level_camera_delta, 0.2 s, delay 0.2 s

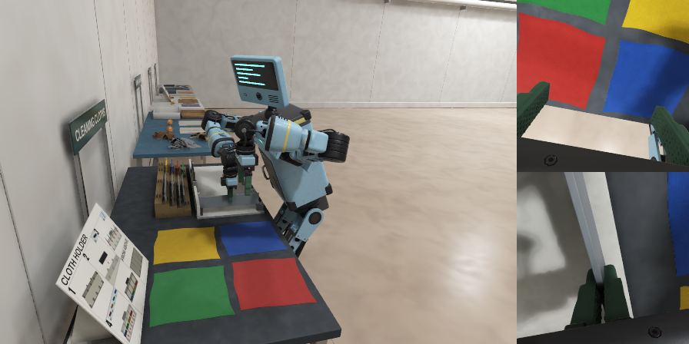R -116 669 1433, 0 100 0, 25 0 -97, 5. L -34 432 1042, 0 100 0, -24 0 97, 110. Base. Camera 743, 1 34 94, 100 -4 0

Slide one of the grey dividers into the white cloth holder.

R500508500500500500495 L500500500 B500500500
